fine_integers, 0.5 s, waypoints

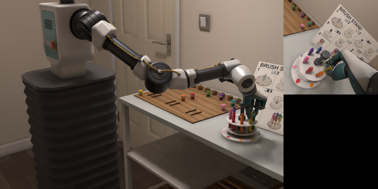R 506 -582 114, 5 2 -100, 98 17 5, 3, tips 16 36 124, 24 54 126, 6 56 125, -10 43 56, -22 42 51. Base. Camera -659 -1472 691, 54 78 -32, 81 -58 -3
50648,-58205,11416,20111,23808,805,323,1580,3640,12431,2450,5364,12565,572,5562,12510,-1015,4256,5611,-2178,4153,5059,0,0,0

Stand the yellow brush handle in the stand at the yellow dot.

50655,-58212,11428,20114,23803,803,1389,1550,2958,12453,2528,6246,12599,574,6217,12550,-1022,4219,5707,-2124,4112,5080,5,-5,-2
